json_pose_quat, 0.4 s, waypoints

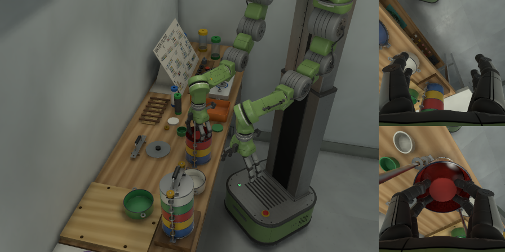R 537 23 134, 0 0 -100, -12 99 0, 44, tips 19 -28 147, 18 32 146, -18 31 146, -18 -27 146. L 534 319 191, 0 0 -100, -17 98 0, 126, tips 19 74 146, 18 -74 147, -18 -74 146, -18 74 147. Base. Camera 1211 1104 1224, -39 -67 -63, -86 51 -1
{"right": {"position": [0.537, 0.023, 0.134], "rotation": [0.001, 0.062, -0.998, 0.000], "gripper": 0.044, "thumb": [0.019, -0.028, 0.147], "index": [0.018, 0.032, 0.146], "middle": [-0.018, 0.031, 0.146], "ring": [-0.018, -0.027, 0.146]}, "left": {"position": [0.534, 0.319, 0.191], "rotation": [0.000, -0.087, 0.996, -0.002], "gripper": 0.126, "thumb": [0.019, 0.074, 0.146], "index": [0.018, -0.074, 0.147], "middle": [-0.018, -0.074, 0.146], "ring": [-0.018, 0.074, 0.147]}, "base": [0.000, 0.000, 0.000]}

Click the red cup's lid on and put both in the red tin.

{"right": {"position": [0.536, 0.023, 0.134], "rotation": [0.000, 0.062, -0.998, -0.001], "gripper": 0.046, "thumb": [0.019, -0.029, 0.147], "index": [0.018, 0.033, 0.146], "middle": [-0.018, 0.032, 0.146], "ring": [-0.018, -0.028, 0.146]}, "left": {"position": [0.533, 0.318, 0.191], "rotation": [0.002, -0.086, 0.996, -0.002]}}
